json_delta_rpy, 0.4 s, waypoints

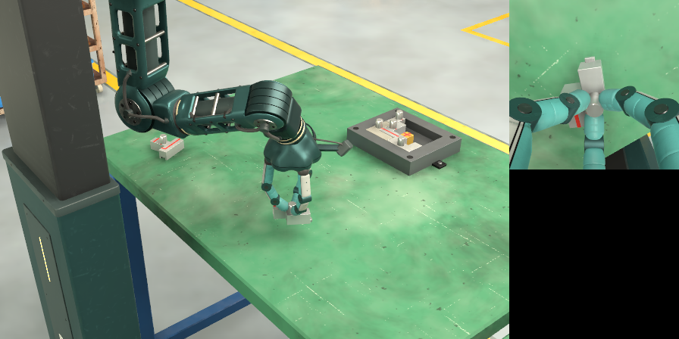R 229 -193 80, 0 0 -100, -95 -32 0, 10, tips 0 -13 152, 12 7 152, -11 6 152. Base. Camera -443 -998 806, 50 69 -53, 80 -60 -2

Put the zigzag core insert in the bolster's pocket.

{"arm": {"position": {"x": 148.3, "y": 22.4, "z": 19.4}, "rotation": {"roll": 1.0, "pitch": -0.6, "yaw": 14.9}, "grip": 0.13, "thumb": {"thumb_x": 0.0, "thumb_y": 25.6, "thumb_z": -16.0}, "index": {"index_x": -30.0, "index_y": -16.5, "index_z": -24.0}, "middle": {"middle_x": 29.9, "middle_y": -16.5, "middle_z": -23.4}}, "base": {"forward": -0.1, "left": 0.0, "turn_left": 0.0}}
